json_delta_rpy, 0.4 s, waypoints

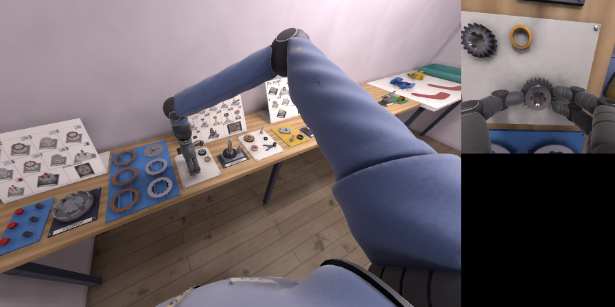R 709 101 824, -3 -1 -100, -96 -28 3, 48, tips 0 -36 159, 15 35 162, -15 36 162. Camera 138 -16 1478, 70 -12 -71, -17 -99 0

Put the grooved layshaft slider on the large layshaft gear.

{"arm": {"position": {"x": -0.3, "y": 0.0, "z": -1.8}, "rotation": {"roll": 0.1, "pitch": -0.2, "yaw": 0.0}, "grip": 0.27, "thumb": {"thumb_x": 0.0, "thumb_y": 3.4, "thumb_z": -0.8}, "index": {"index_x": 0.0, "index_y": -4.3, "index_z": -2.3}, "middle": {"middle_x": 0.0, "middle_y": -5.5, "middle_z": -1.9}}}
